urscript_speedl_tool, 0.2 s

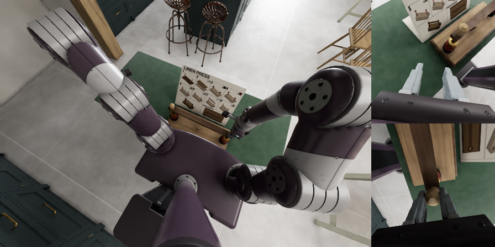R 251 642 192, 0 100 0, 45 0 89, 28. L -248 589 400, 56 82 13, 22 0 -98, 42. Base. Camera 862, 0 93 36, 100 0 0

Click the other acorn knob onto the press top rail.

speedl(in_tool([0.001, 0.004, 0.011, 0.00, 0.00, 0.00]), a=5) # right
rq_move(205) # right
speedl(in_tool([0.000, 0.000, 0.000, 0.00, 0.00, 0.00]), a=5) # left
rq_move(140) # left
set_base([0.000, 0.000, 0.00])
